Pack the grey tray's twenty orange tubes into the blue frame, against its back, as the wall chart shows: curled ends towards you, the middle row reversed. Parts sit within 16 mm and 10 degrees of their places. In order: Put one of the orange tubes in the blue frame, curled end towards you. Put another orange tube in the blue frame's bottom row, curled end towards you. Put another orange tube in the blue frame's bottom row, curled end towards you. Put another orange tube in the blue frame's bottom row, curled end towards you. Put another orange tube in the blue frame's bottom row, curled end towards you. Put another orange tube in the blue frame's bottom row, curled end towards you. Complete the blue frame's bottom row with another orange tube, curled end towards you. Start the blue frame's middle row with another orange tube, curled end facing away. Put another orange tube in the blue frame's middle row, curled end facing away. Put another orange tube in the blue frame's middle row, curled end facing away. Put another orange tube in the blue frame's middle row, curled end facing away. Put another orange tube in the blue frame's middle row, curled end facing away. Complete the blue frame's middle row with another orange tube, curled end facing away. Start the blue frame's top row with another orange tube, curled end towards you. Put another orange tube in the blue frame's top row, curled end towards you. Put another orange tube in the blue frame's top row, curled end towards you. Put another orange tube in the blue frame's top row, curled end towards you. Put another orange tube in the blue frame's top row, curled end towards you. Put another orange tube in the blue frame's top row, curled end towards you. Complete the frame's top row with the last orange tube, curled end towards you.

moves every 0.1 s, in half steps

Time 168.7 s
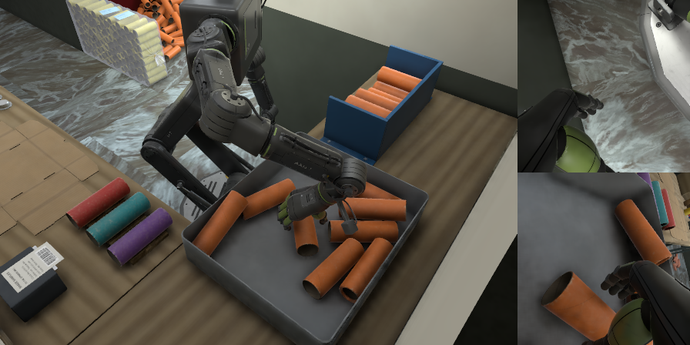C546 R530711408510595528401512494071t515503625i521589625m504589625r488590622l472591608e485630417 L500835631437572530426433507096t515512623i521394624m504394625r487393622l472396602e493711621

R503544511t500511500i500488500m500488500r500488500l500492501
R502524507500500500500t500510500i500494500m500495500r500495500l500494500
R501508504t500503500i500497500m500495500r500495500l500495500
Rt500504500i500497500m500498500r500494500l500493500
Rt501513498i500492499m500495499
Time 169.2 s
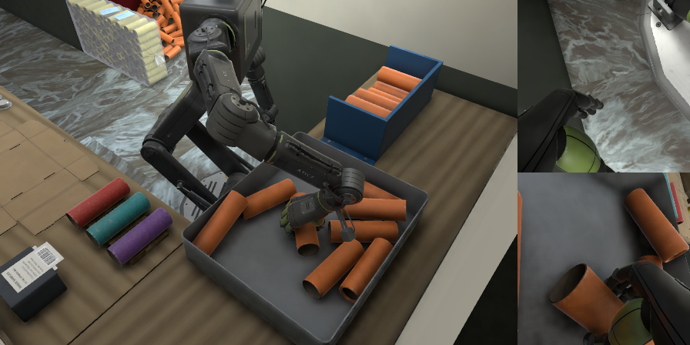C546 R530717410510595528401512494051t515512625i521577625m504578625r488578622l472579609e488632417 L500835631437572530426433507096t515512623i521394624m504394625r487393622l472396602e493711621

Rt501525495i500488498m500494498r500497499
Rr500497499
R499498502t500525495i500486498m500491498l500496500
Rt500521496i500487498m500491499
R501498504t499519497i500488498r501497500
Rt499516498i500490499m500493499
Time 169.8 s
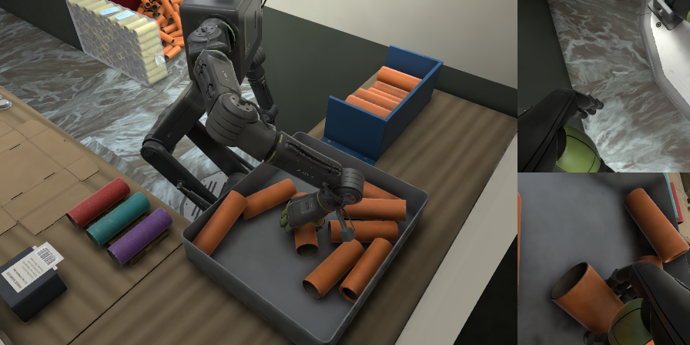C546 R530718410510595528401512494047t516515624i521575625m504577625r487577621l472573609e488632417 L500835631437572530426433507096t515512623i521394624m504394625r487393622l472396602e493711621

R503500505t498514498i500492499m500495499r500498500l500499500
Rt498512498i500493499
Rt498510499i500494499m500496499r500499500
Rt498509499i500495499
R499490502
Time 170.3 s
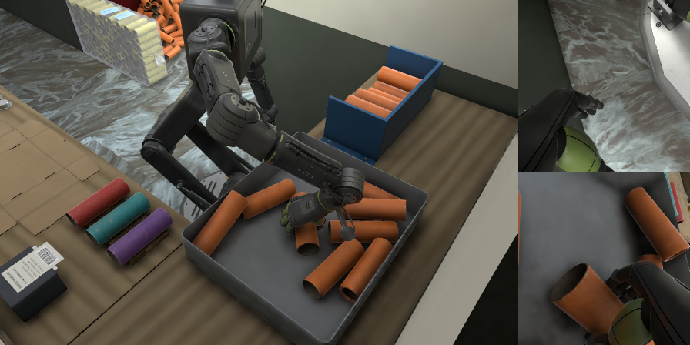C546 R531718410510595528401512494048t515513624i521575625m504577625r487577622l472572609e488632417 L500835631438572530426433507096t515512623i521394624m504394625r487393622l472396602e493711621

R500468500t499511499
R501440502500498500500t500513499i500495500
R506412514500490500500t500514498i500494499
R512394524500480500500
R518384532501474498500t500512499
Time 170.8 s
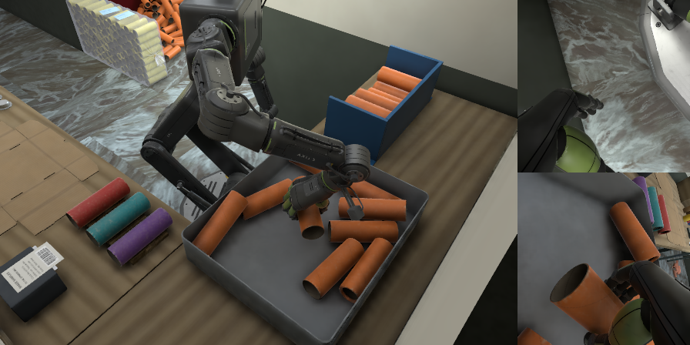C546 R532700412508595529402513487048t515513624i521575625m504577625r487578622l472572609e483627417 L500835631437572530426433507096t515512623i521394624m504394625r487393622l472396602e493711621

R524384542501466498500
R530390554501456498500e518458509
R539406569501444498500e532440517
R547432584501434498500e545442523
R551460591501428496500
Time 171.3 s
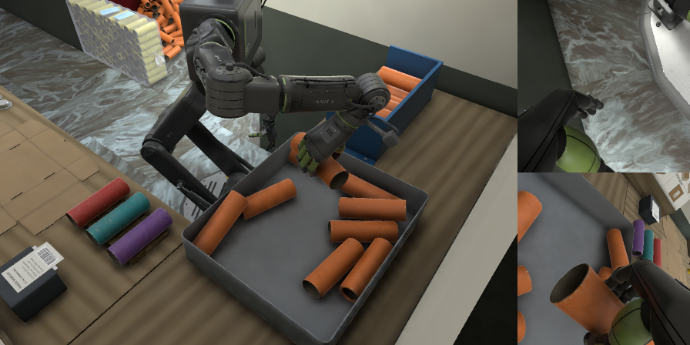C546 R541674428497595530418515445048t515513624i521575625m504577625r487578622l472572609e489615420 L500835631438572530426433507096t515512623i521394624m504394625r487393622l472396602e493711621

R555482594503424497500
R553494594505424497500
R552498596505424497500
R551498593503424497500e561476540
R551498593505424497500
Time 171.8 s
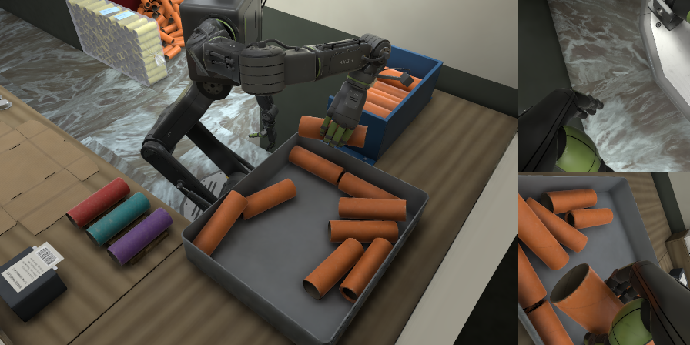C546 R554672454478595524476519405048t515513624i521575625m504577625r487578622l472572609e506609429 L500835631437572530426433508096t515512623i521394624m504394625r487393622l472396602e493711621

R552496596504424499500
R552498596504426499500
R550498595504426499500
R550498595506424500500e549490549
R551498593506424500500e546492550
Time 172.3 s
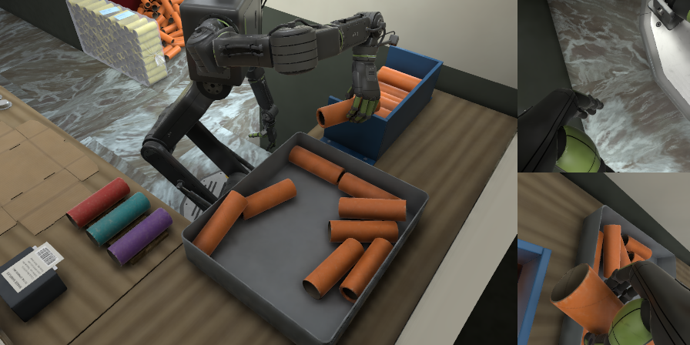C546 R568672479465593507545524414048t515513624i521575625m504577625r487578622l472572609e521605442 L500835631437572530426433507096t515512623i521394624m504394625r487393622l472396602e493711621

R549498593504426501500e542496549
R546498594504426501500e542502551
R548498595504424501500e538504550
R548498595504424501500e537508552
R546498594503424503500e537512554
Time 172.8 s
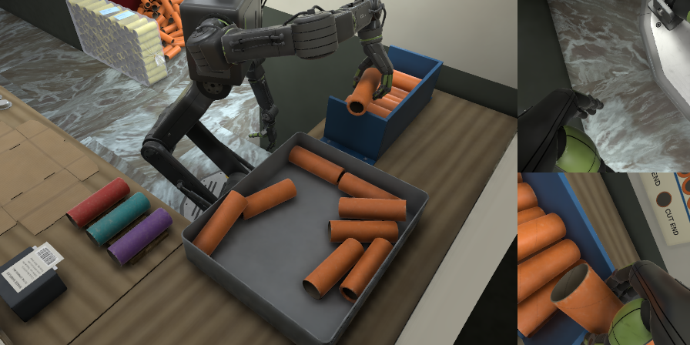C546 R582672505465593484590528466048t515513624i521575625m504577625r487578622l472572609e533606457 L500835631437572529426433508096t515512623i521394624m504394625r487393622l472396602e493711621

R547498590503426503500e533514553
R547498590503426503500e532520555
R545498590501426502500e529520558
R545498592501424502500
R545496592499424502500
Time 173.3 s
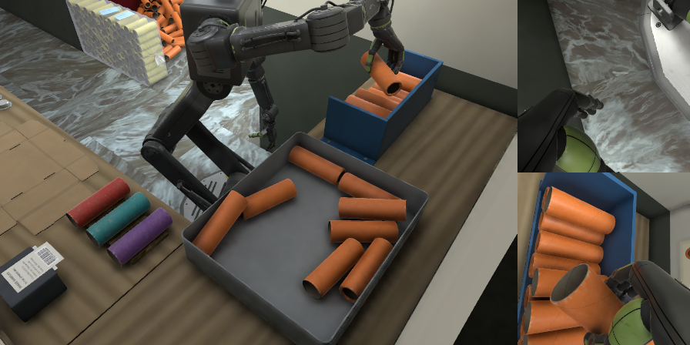C546 R595672530480591465588532534048t515513624i521575625m504577625r487578622l472572609e542611474 L500835631437572529426433508096t515512623i521394624m504394625r487393622l472396602e493711621

R545498590499424502500
R540512580499432502500e524554569
R530544556499450502500e518560553
R519566530500470500500e512554532
R508558508500488500500e507550512
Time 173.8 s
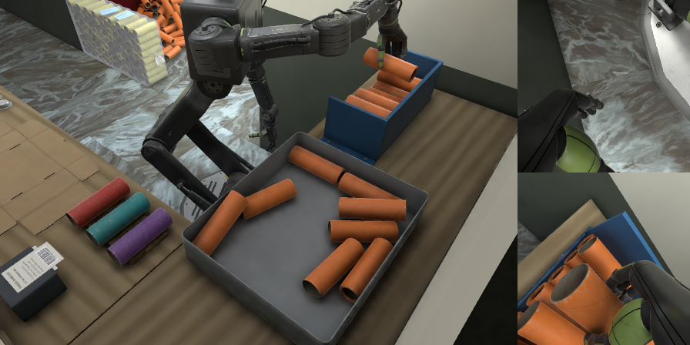C546 R605680549499591458557535574048t515513624i521575625m504577625r487578622l472572609e547624490 L501835631437572529426433508096t515512623i521394624m504394625r487393622l472396602e493711621

R501540498e504542501 Le499500502
R499518496
R497504497
hold
hold
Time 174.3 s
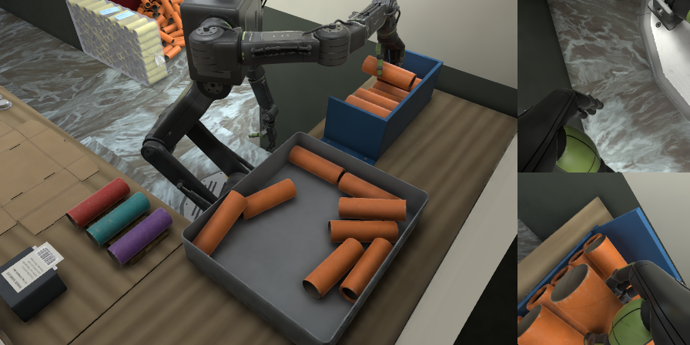C546 R605686549499591458557535575048t515513624i521575625m504577625r487578622l472572609e548630490 L500835631437572529426433508096t515512623i521394624m504394625r487393622l472396602e493711621

hold
hold
R497498495
R498498493
hold
hold
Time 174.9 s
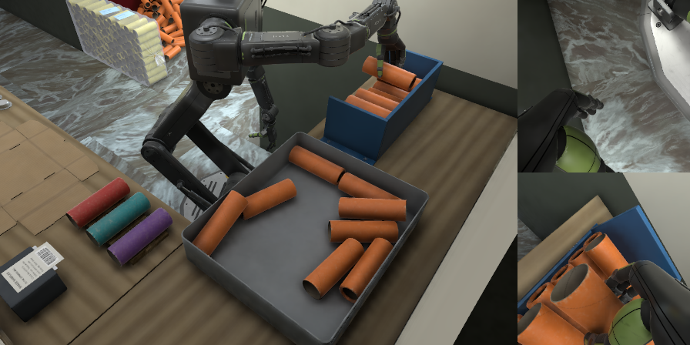C546 R605686548499591458557535574048t515513624i521575625m504577625r487578622l472572609e548630490 L500835631437572529426433508096t515512623i521394624m504394625r487393622l472396602e493711621

R498500499501500498500i499495500
R508514500502502492500t500506500i499497500m500498500
R519532499504502487500t500499500i501500500m500501500r500501500
R523550498505502483500t500498500i501501500m500502500r500502500l500502500e500544494
R522560494504504485500e500550494
